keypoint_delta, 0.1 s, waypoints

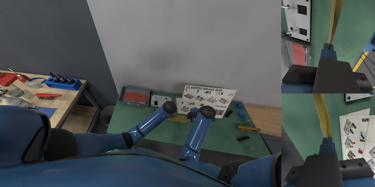R 380 703 272, 4 97 24, 14 -24 96, 2. L 177 705 303, 4 97 24, -15 24 -96, 2. Base. Head 9 54. Camera 1731, 0 81 58, 100 0 0

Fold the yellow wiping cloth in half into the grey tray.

R501500499501498504500500495 L500500499501499505500501497 B501549500 E501500
